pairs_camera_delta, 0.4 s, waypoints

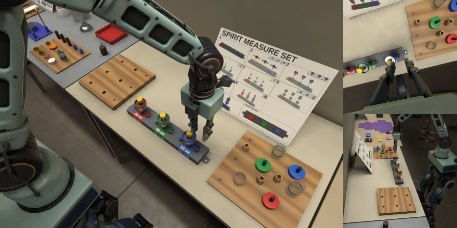R 90 54 684, 8 62 78, 74 49 -46, 33. Base. Camera 1587, -6 -62 -78

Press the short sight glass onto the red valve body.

position x=+0 y=+0 z=+0 rotation rx=+0.4 ry=-0.4 rz=-0.3 | base forward=-9 left=-60 turn_left=-0.1
